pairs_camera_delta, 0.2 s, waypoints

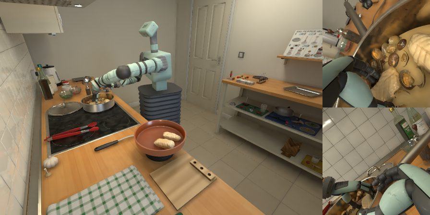R -477 -170 1350, 1 53 -85, -100 1 -1, 46, tips 13 10 104, 18 69 105, 3 69 105. L -548 -46 1255, -16 93 32, 57 35 -74, 48, tips 13 -9 105, 18 -69 106, 4 -70 106. Base. Camera 1437, -1 -90 -44

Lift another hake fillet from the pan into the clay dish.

R: position x=+0 y=+0 z=+0 rotation rx=+0.3 ry=+0.2 rz=-0.1 grip=+1 thumb thumb_x=+0 thumb_y=+0 thumb_z=+0 index index_x=+0 index_y=+0 index_z=+0 | L: position x=+0 y=+5 z=+3 rotation rx=-0.3 ry=+0.4 rz=+0.7 grip=+1 thumb thumb_x=+0 thumb_y=+1 thumb_z=+0 index index_x=+0 index_y=+0 index_z=+0 middle middle_x=+0 middle_y=+0 middle_z=+0 | base forward=+0 left=-1 turn_left=+0.0
